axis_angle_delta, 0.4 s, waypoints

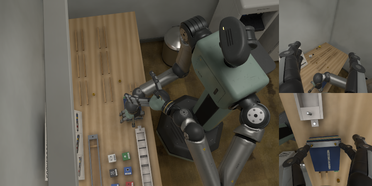R 458 -140 56, 0 1 -100, 94 -34 0, 81, tips 0 -53 146, 23 79 144, 0 45 147, -23 79 145. L 423 -106 622, 31 -92 -24, -94 -33 4, 126, tips 0 76 145, 23 -74 147, 0 -74 147, -23 -74 147. Base. Camera 626 278 1758, -15 -30 -94, -88 47 -1

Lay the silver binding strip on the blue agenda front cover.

right position: 0.0 0.0 0.0; gripper: 8.9; thumb: 0.0 -0.3 -0.1; index: 0.0 1.9 -1.1; middle: 0.0 0.9 -0.1; ring: 0.0 2.0 -1.2
left position: 0.0 0.0 0.0; rotation: 0.36 -0.93 -0.01 0.1
base: 0.0 0.0 0.0
